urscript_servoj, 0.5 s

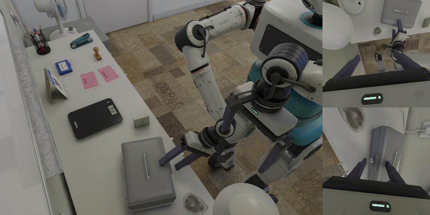R joints 95 -5 -131 94 -127 73 -135, 521 -28 66, 65 -21 -73, 69 -24 68, 73. L joints 116 36 -93 103 113 -97 67, 414 142 344, 0 0 -100, 0 -100 0, 128. Torso joints 346. Camera 754 316 856, -33 -58 -75, -87 49 0
servoj([1.6563, -0.0890, -2.2948, 1.6353, -2.2246, 1.2797, -2.3501]) # right
rq_move(110) # right
servoj([2.0267, 0.6328, -1.6250, 1.7892, 1.9778, -1.6998, 1.1754]) # left
rq_move(0) # left
set_torso([0.346])

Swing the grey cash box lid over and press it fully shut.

servoj([1.5999, -0.0761, -2.2894, 1.5866, -2.2343, 1.2494, -2.3936]) # right
rq_move(115) # right
servoj([2.0255, 0.6251, -1.6255, 1.7676, 1.9796, -1.7063, 1.1629]) # left
set_torso([0.342])
